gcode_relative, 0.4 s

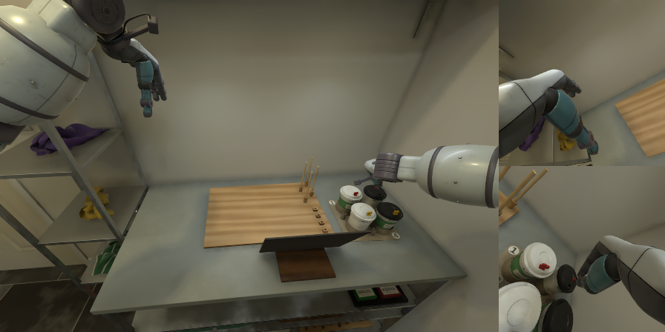R 704 -624 198, 3 -50 -87, 96 -23 16, 0, tips 21 50 152, 25 66 155, 9 56 79. L 743 196 562, 0 0 -100, -100 0 0, 119, tips 22 14 152, 30 -130 154, 6 -130 154. Base. Camera 139 -11 747, 81 -10 -58, -12 -99 0

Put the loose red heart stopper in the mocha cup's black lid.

T1 G91 G1 X2.9 Y-28.8 Z-23.5 A-3.7 B-0.3 C-0.8 S0.2
